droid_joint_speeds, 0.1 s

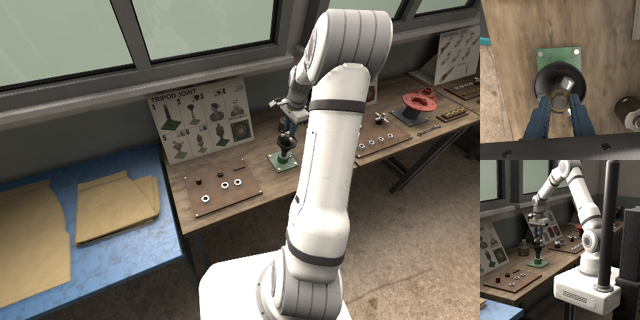R joints 18 32 99 0 49 58, 579 -172 1004, 1 0 -100, 97 23 0, 23. Torso joints 549. Camera -4 136 1576, 63 -12 -76, -19 -98 0

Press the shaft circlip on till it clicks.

[0.00, -0.08, -0.01, -0.01, 0.09, 0.01, 0.71, 0.001]
